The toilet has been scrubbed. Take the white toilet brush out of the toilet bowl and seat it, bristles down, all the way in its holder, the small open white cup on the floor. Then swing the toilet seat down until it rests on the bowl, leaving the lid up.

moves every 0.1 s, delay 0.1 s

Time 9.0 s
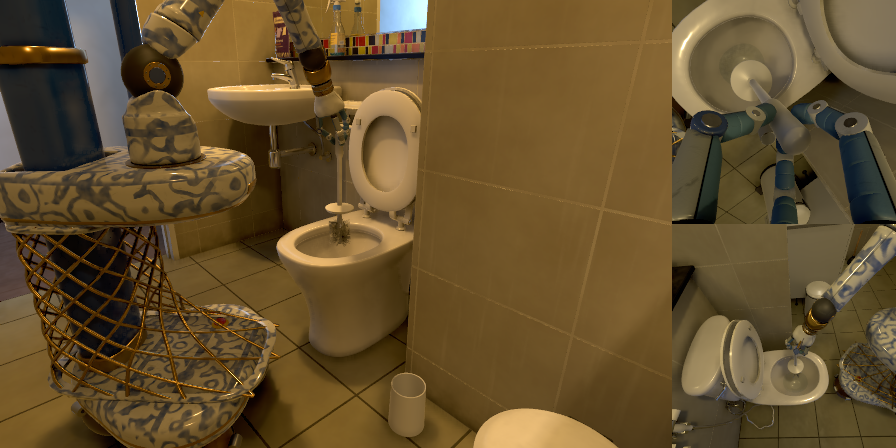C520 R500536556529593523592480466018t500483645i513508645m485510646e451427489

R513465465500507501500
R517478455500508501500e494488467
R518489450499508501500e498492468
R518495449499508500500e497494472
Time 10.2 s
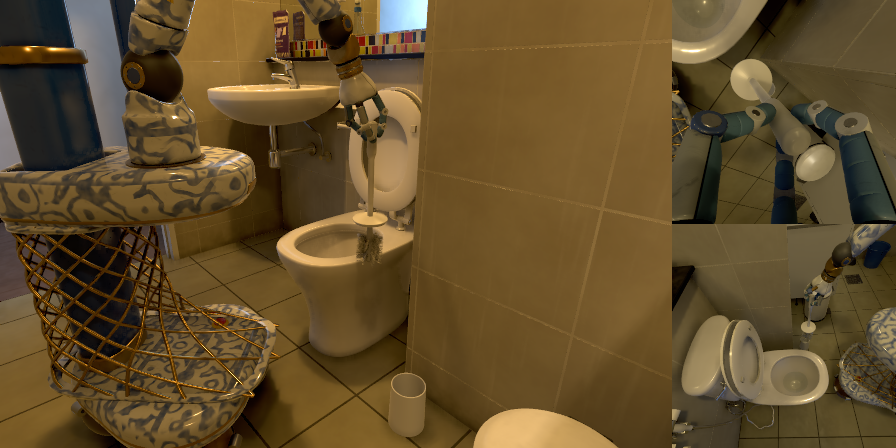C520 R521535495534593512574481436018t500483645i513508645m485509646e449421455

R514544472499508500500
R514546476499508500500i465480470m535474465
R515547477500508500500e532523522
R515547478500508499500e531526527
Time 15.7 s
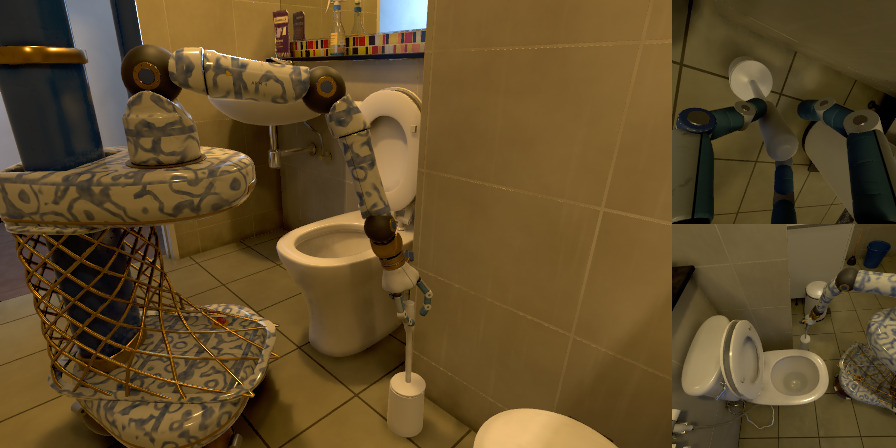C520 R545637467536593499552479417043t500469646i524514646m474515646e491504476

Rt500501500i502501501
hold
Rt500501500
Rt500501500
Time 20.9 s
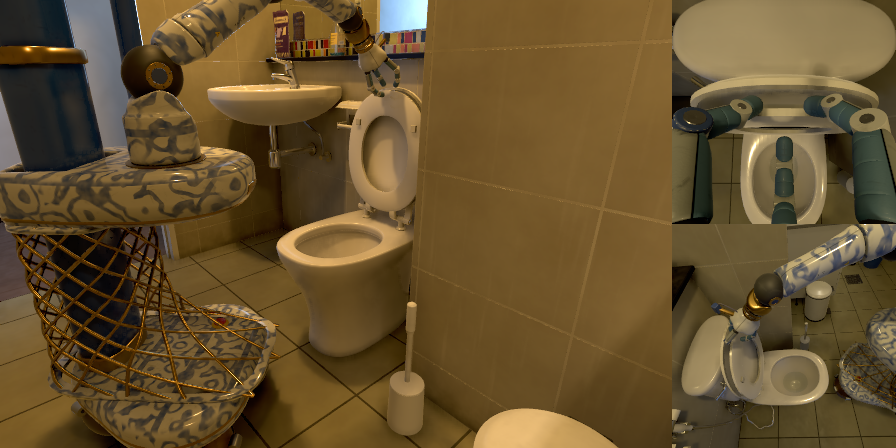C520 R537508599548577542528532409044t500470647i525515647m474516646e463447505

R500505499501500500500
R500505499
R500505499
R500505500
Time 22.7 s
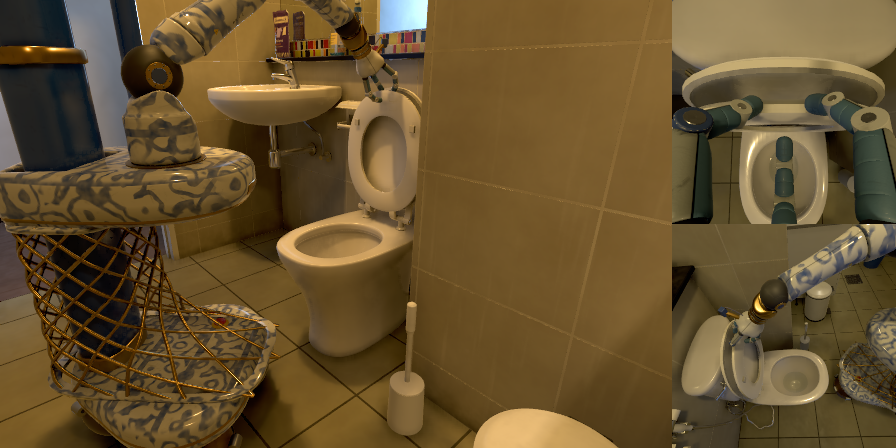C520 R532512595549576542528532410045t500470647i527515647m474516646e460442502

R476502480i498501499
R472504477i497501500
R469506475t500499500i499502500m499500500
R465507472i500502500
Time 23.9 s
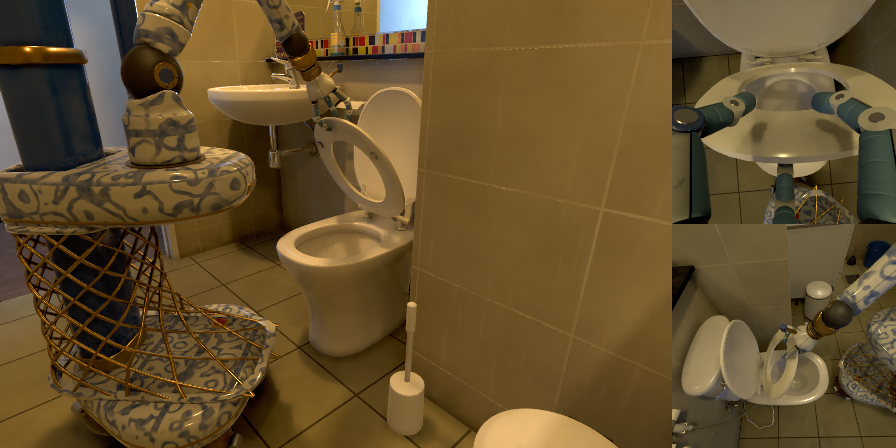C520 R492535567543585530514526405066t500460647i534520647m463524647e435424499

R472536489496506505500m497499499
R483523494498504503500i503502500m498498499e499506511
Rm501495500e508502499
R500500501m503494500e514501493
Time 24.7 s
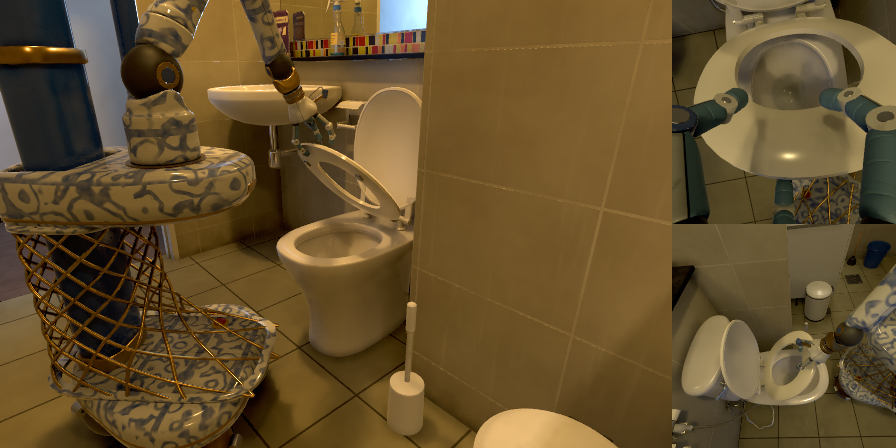C520 R479553561540589522503522403078t500455647i539523647m457525646e435429507

R476544491501506500500m505494500e490521534
R477546492500506500500m505494500
R480547493500505499500m505494500
R483547495502505496500m505494500
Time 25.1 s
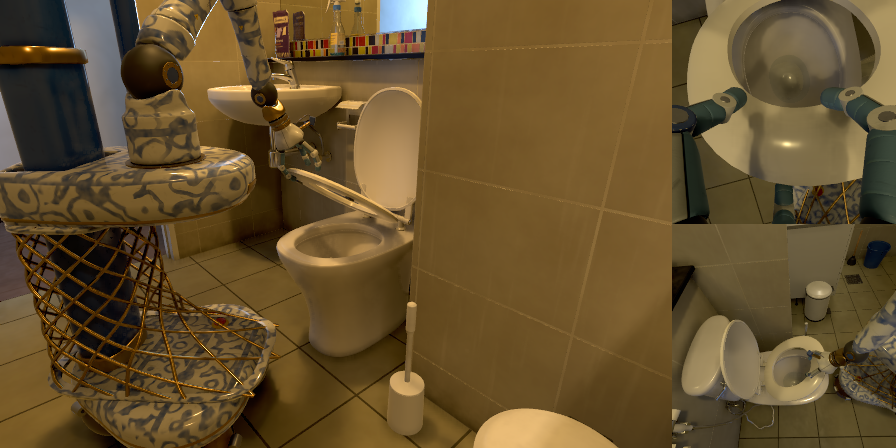C520 R470571557541589518496522402077t500454647i539523647m459524646e435441520

R484546496503505494500
R486544497504504493500
R489542498504502492500
R492539498503501493500
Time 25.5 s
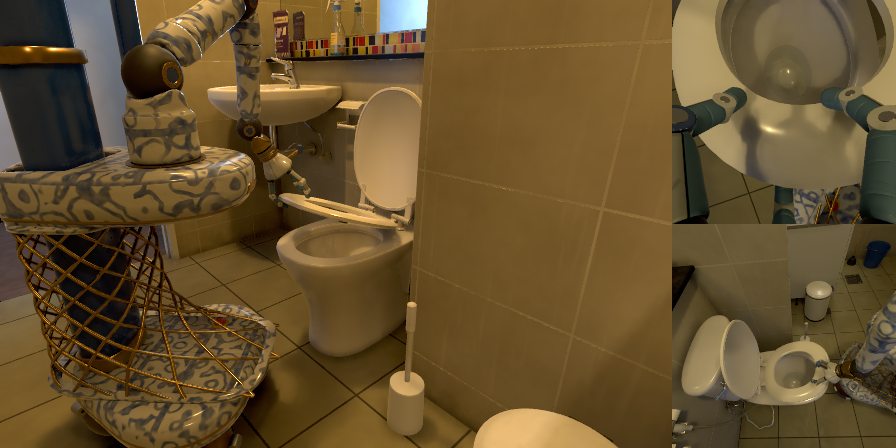C520 R463591555550584520493526404076t500454647i539523647m460523646e440461532

R495534498503501494500
R495530499503501494500m504494500
R495526500502501495500e493532512
R496520500501501497500e494525508
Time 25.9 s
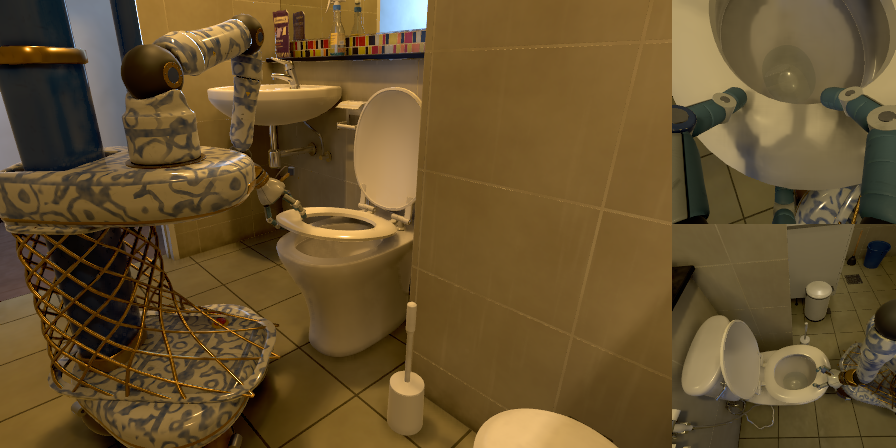C520 R461606553558579522495531405075t500454647i539523647m461523647e438478539

R497516500501500498500e494519506
R497512500m502496500e496513504
R498508500e498510502
R499504500m501497500e502504500
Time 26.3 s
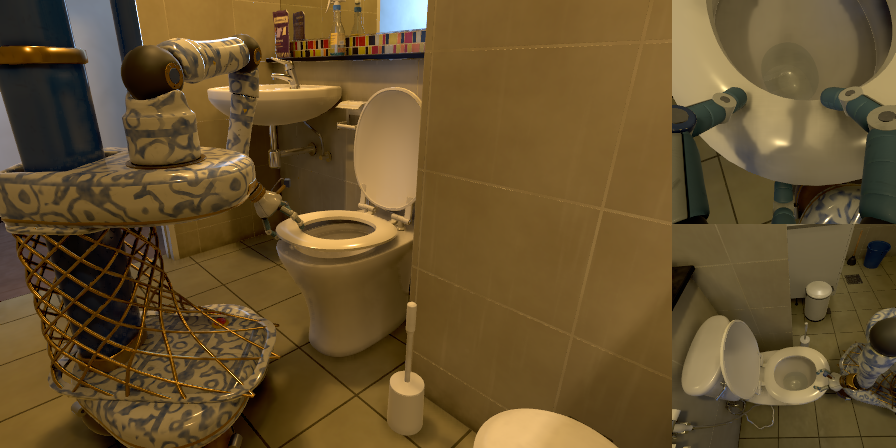C520 R459613553560576524497532405074t500454647i539523647m461521647e436485541

Rm501498500
Rm501498499
hold
R500499500m501499499
R500501500
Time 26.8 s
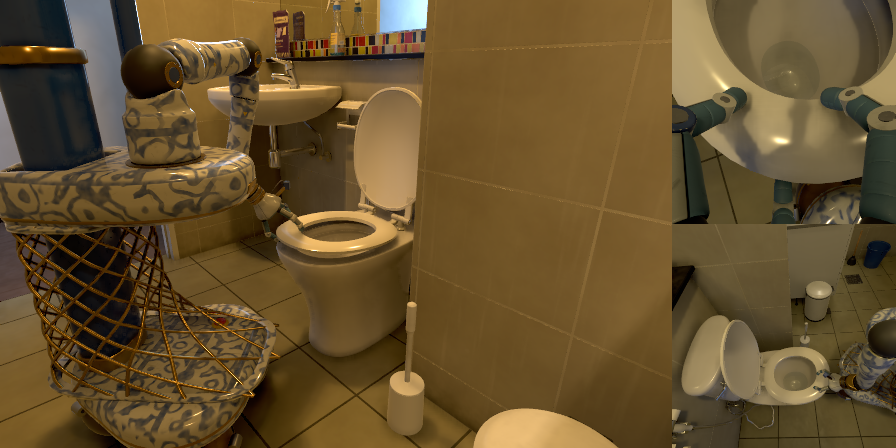C520 R459614553560577523496532405075t500454647i539523647m460522646e436485541

R500503500
R500504500m502499500
R500505500
R500505500m503499500
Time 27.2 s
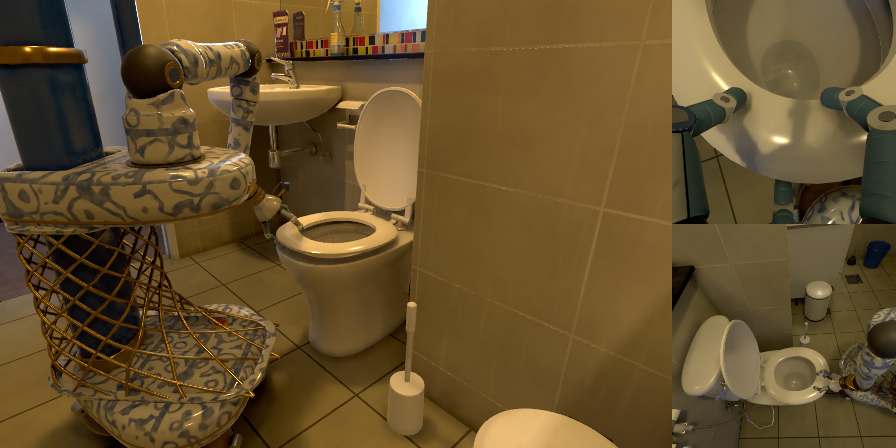C520 R459615553560577523496532405076t500454647i539523647m459522646e436488541

R500504500
R499504500
R500505500m502500501
R501499500
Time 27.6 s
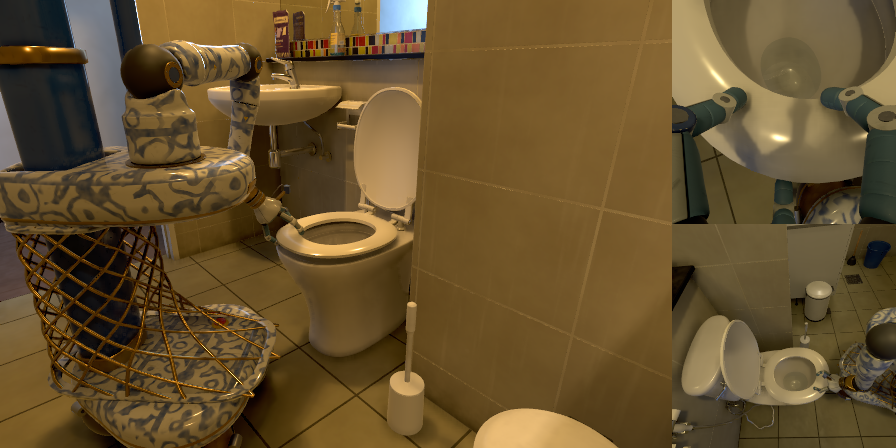C520 R459617553560577523496532405073t500454647i539523647m464520645e436489541

R501497500m497502502
Rm497502502
hold
hold
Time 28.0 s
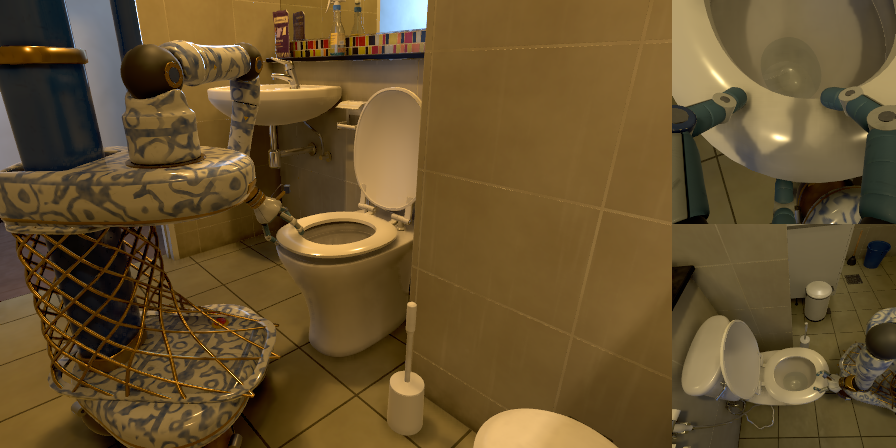C520 R459617553560577523496532405074t500454647i539523647m462522647e436489541

Rm497502501
R499500499
R493500498m496502501
R489500498
R491501499m495503500
R493502499
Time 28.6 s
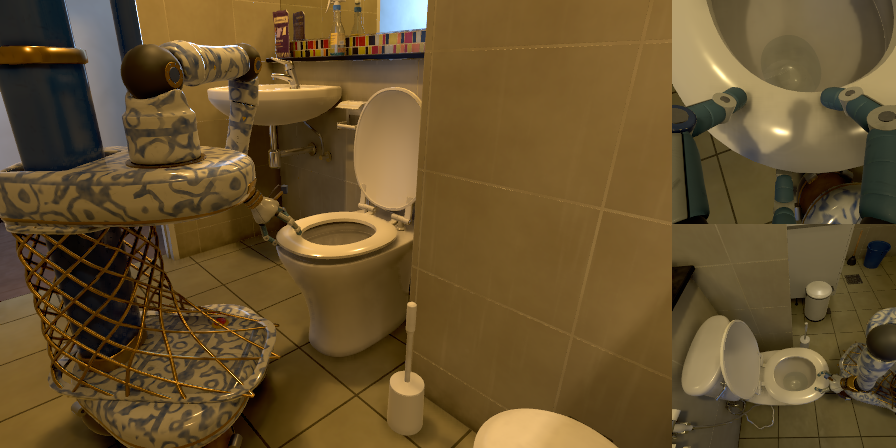C520 R456617553560577523496532405074t500454647i539523647m463522647e435489541

R494502499m493503500
R494502499
R494502499m491504500
R493502498m490504501
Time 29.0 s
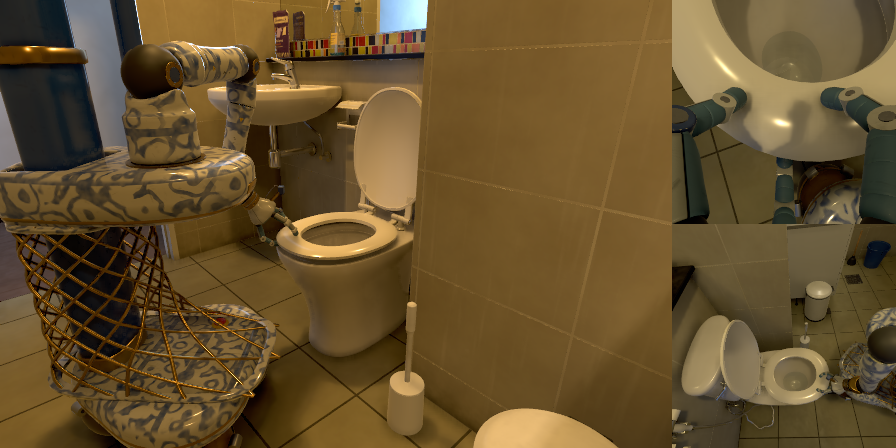C520 R454617552560577523496532405072t500454647i539523647m465521646e434490542

R491501498m488505501
R490496498t500497500i503502500m485507500
R492483499t500494500i506503500m491505500
R496469502499500502500t500495500i504503500m500501500
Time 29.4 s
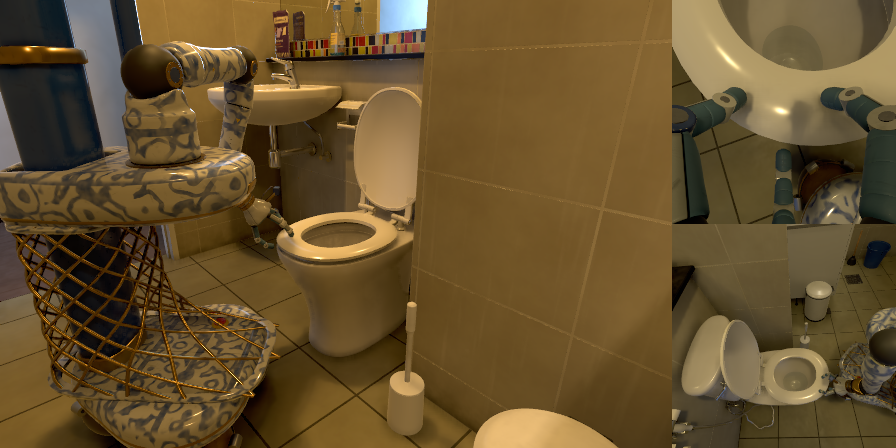C520 R450616551560577523496532405083t500453647i541523647m453526647e432487542

R503458508497501508500t500492500i507504500m499501500e512444486
R508453512495501514500t500495500i505503500m501500500e515433477
R510456513495500514500t500494500i506503500m497502500
R509466512496500511500
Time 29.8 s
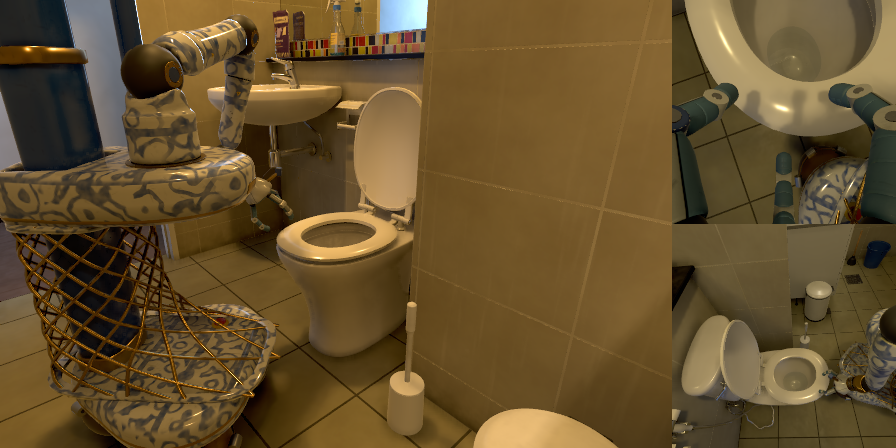C520 R451598555549585519492526404094t500445647i547527647m452528647e437463534

R505482507498500506500
hold
Rt500499500
hold
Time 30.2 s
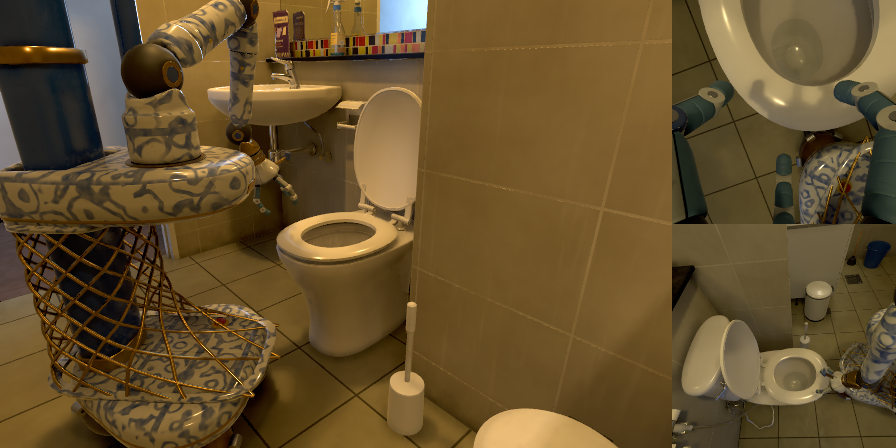C520 R453592557542589516490522403100t500442647i550529647m450529647e438457531

hold
hold
hold
hold
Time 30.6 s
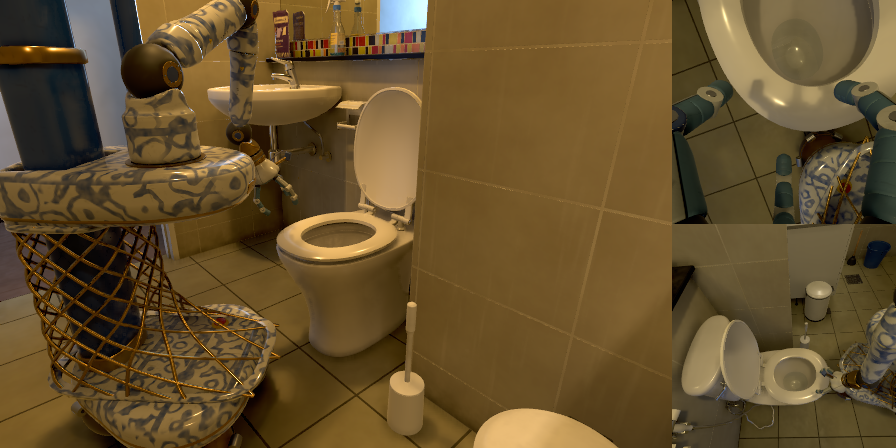C520 R453592557542589516490522403101t500442647i550529647m450529647e438457531

hold
hold
hold
hold
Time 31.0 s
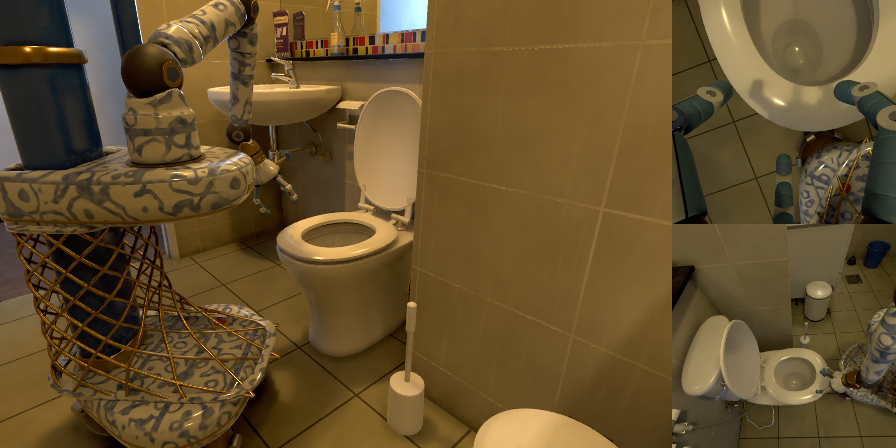C520 R453592557542589516490522403101t500442647i550529647m450529647e438457531

done
